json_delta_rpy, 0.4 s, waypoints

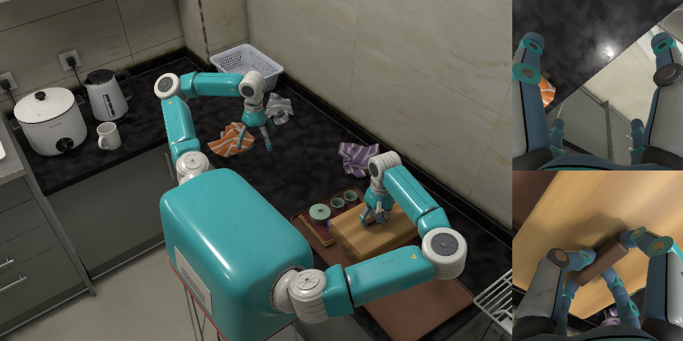R 438 -137 171, 0 0 -100, 9 100 0, 11, tips 0 -12 122, 38 0 122, 0 13 122, -38 0 123. L 339 331 241, 0 1 -100, 0 -100 -1, 126, tips 0 73 123, 73 0 123, 0 -73 123, -73 0 123. Base. Camera -329 -707 1259, 39 61 -69, 81 -59 -7

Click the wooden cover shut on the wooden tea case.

{"right": {"position": {"x": 7.2, "y": 77.9, "z": 2.8}, "rotation": {"roll": 0.1, "pitch": -0.1, "yaw": 0.0}, "grip": 0.00, "thumb": {"thumb_x": 0.0, "thumb_y": 28.9, "thumb_z": -23.0}, "index": {"index_x": -45.0, "index_y": 0.0, "index_z": -23.6}, "middle": {"middle_x": 0.0, "middle_y": -36.0, "middle_z": -32.0}, "ring": {"ring_x": 45.0, "ring_y": 0.0, "ring_z": -23.5}}, "left": {"position": {"x": 0.2, "y": 0.1, "z": 0.7}}}
